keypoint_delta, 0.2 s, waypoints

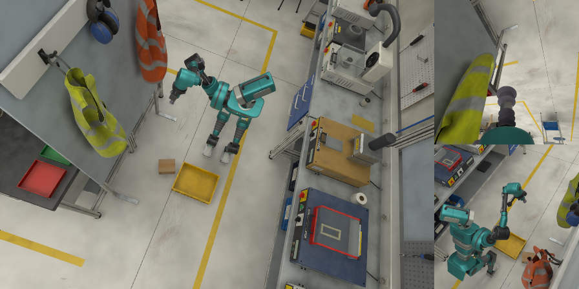R -42 1039 644, -30 94 -17, 87 19 -46, 40. Camera 2356, 17 91 38, 98 -18 0

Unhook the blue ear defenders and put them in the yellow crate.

R501485526473480492466488484
